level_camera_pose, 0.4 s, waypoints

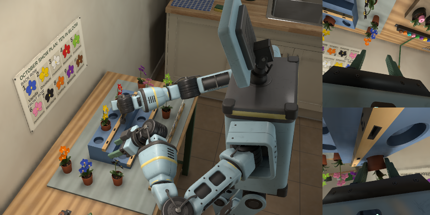R -194 1171 1351, -25 59 77, -95 1 -31, 47. L -157 989 869, -73 66 18, -23 0 -97, 59. Base. Camera 2124, 1 66 75, 100 -2 0
R452793588475559577405501469047 L461747467427566518477500403059 B500500500

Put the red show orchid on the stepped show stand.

R452793588475559577405501468059
